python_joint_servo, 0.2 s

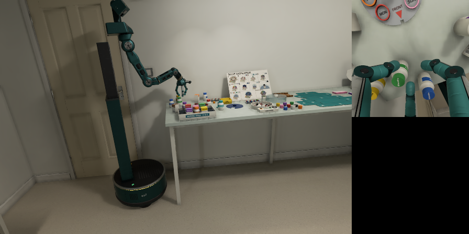R joints 0 16 95 13 -73 161, 529 24 970, 0 -1 -100, -94 -34 1, 46, tips 0 -31 152, 27 16 153, -27 16 152. Torso joints 824. Base. Camera -52 -1853 1396, 24 92 -31, 96 -28 -9
arm.servo_j([-0.004, 0.276, 1.663, 0.222, -1.281, 2.806])
arm.gripper.move(0.046)
arm.move_thumb(0.000, -0.031, 0.152)
arm.move_index(0.027, 0.016, 0.153)
arm.move_middle(-0.027, 0.016, 0.152)
torso.move(0.824)
base.move(0.000, 0.000, 0.000)

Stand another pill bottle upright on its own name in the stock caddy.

arm.servo_j([-0.119, 0.288, 1.634, 0.210, -1.255, 2.830])
arm.move_middle(-0.027, 0.015, 0.152)
